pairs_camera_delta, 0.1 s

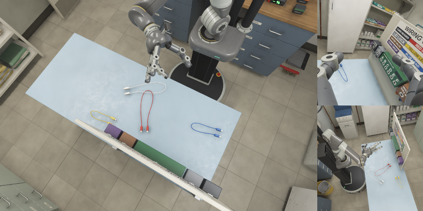R 69 -154 749, 53 85 -8, -77 44 -46, 106, tips 0 -71 176, 30 125 157, 0 59 178, -30 125 157. Base. Camera 1162, -6 -31 -95

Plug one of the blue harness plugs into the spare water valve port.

position x=+29 y=+29 z=+35 rotation rx=+3.5 ry=-2.8 rz=-1.4 grip=-17 thumb thumb_x=+0 thumb_y=+8 thumb_z=-1 index index_x=+0 index_y=+0 index_z=+0 middle middle_x=+0 middle_y=-12 middle_z=+0 ring ring_x=+0 ring_y=+0 ring_z=+0 | base forward=+0 left=+0 turn_left=+0.0
